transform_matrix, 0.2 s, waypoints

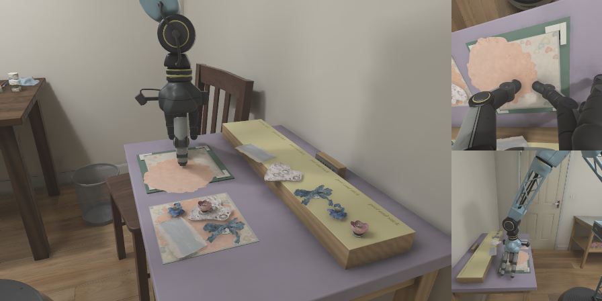R 679 97 30, 0 -12 -99, -1 99 -12, 21, tips 0 -23 176, 30 125 157, 0 21 178, -30 123 158. Base. Camera 708 -638 373, 10 90 -42, 99 -10 1
matrix: -1.000 -0.008 -0.003 0.679 -0.008 0.993 -0.120 0.097 0.004 -0.120 -0.993 0.030; gripper: 0.021; thumb: 0.000 -0.023 0.176; index: 0.030 0.125 0.157; middle: 0.000 0.021 0.178; ring: -0.030 0.123 0.158
base: 0.000 0.000 0.000

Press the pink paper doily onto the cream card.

matrix: -1.000 -0.012 -0.003 0.680 -0.011 0.992 -0.129 0.087 0.005 -0.129 -0.992 0.029; gripper: 0.006; thumb: 0.000 -0.024 0.176; index: 0.030 0.125 0.156; middle: 0.000 -0.018 0.156; ring: -0.030 0.125 0.157
